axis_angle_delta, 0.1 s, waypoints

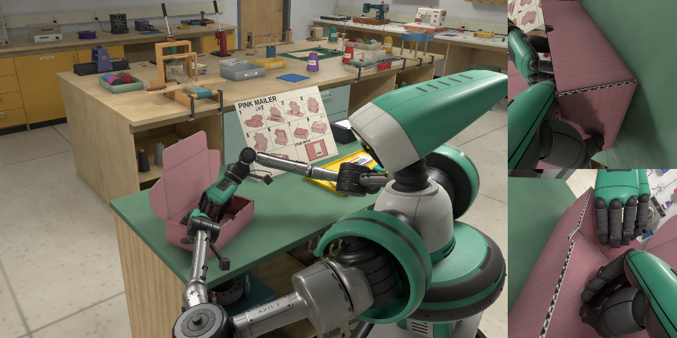R 617 -24 20, 18 16 -97, 0 99 17, 3, tips 15 39 123, 21 56 126, 4 57 125, -12 57 122, -28 59 110. L 611 111 37, 77 8 -63, -11 99 0, 4, tips 16 -41 122, 20 -60 124, 4 -60 125, -12 -60 121, -28 -61 110. Base. Camera -132 835 734, 52 -74 -43, -82 -58 0

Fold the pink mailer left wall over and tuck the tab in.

right position: 0.0 -0.3 -1.8; rotation: -0.50 0.86 -0.01 1.0; gripper: 2.7; thumb: 0.4 -2.3 0.4; index: 0.0 0.1 0.0; middle: 0.0 0.0 -0.1; ring: 0.0 0.0 0.0
left position: 0.2 -0.1 0.3; rotation: -0.54 -0.84 -0.08 0.6; gripper: 0.0; thumb: 0.0 -2.5 -1.2; index: 0.0 0.9 -0.4; middle: 0.0 0.7 -0.3; ring: 0.0 0.5 -0.2; little: 0.0 0.2 0.0
